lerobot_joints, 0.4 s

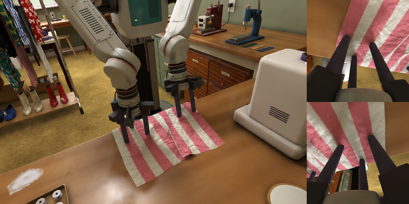R joints 115 30 23 81 -35 -55 10, 670 -334 773, 0 0 -100, 44 -90 0, 70. L joints 110 -15 37 71 -44 -49 110, 660 -124 778, 24 0 -97, 47 -88 12, 58. Torso joints 698. Camera 1149 -457 1202, -78 33 -54, 45 89 -10
{"right_j1.pos": 115.3, "right_j2.pos": 30.4, "right_j3.pos": 23.5, "right_j4.pos": 81.3, "right_j5.pos": -35.1, "right_j6.pos": -55.1, "right_j7.pos": 9.9, "right_grip.pos": 60, "left_j1.pos": 110.1, "left_j2.pos": -15.1, "left_j3.pos": 36.7, "left_j4.pos": 70.9, "left_j5.pos": -44.2, "left_j6.pos": -49.4, "left_j7.pos": 110.1, "left_grip.pos": 50, "t1.pos": 697.6}

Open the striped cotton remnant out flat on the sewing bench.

{"right_j1.pos": 108.6, "right_j2.pos": 26.9, "right_j3.pos": 27.3, "right_j4.pos": 67.5, "right_j5.pos": -28.8, "right_j6.pos": -61.4, "right_j7.pos": 6.1, "right_grip.pos": 60, "left_j1.pos": 105.4, "left_j2.pos": -14.8, "left_j3.pos": 36.2, "left_j4.pos": 59.9, "left_j5.pos": -39.7, "left_j6.pos": -54.7, "left_j7.pos": 106.3, "left_grip.pos": 50, "t1.pos": 697.3}
